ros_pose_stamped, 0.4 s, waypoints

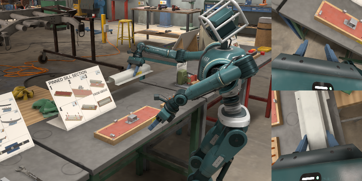R 633 -288 161, 26 50 -82, 89 -46 0, 58. L 362 453 142, 61 -13 -78, -21 -98 0, 58. Base. Camera 178 1793 816, 19 -92 -35, -98 -20 -1
right_pose: {position: {x: 0.6325, y: -0.2881, z: 0.1608}, orientation: {x: -0.815, y: -0.497, z: -0.253, w: 0.155}}
right_gripper: {position: 0.0579}
left_pose: {position: {x: 0.3621, y: 0.4526, z: 0.1425}, orientation: {x: 0.937, y: -0.102, z: 0.331, w: 0.036}}
left_gripper: {position: 0.0576}
base: {forward: 0.0000, left: 0.0000, turn_left: 0.000}

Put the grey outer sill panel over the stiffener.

right_pose: {position: {x: 0.5880, y: -0.2284, z: 0.2331}, orientation: {x: -0.813, y: -0.499, z: -0.257, w: 0.158}}
right_gripper: {position: 0.0479}
left_pose: {position: {x: 0.3614, y: 0.4526, z: 0.1427}, orientation: {x: 0.937, y: -0.102, z: 0.332, w: 0.036}}
base: {forward: 0.0000, left: -0.0002, turn_left: 0.000}
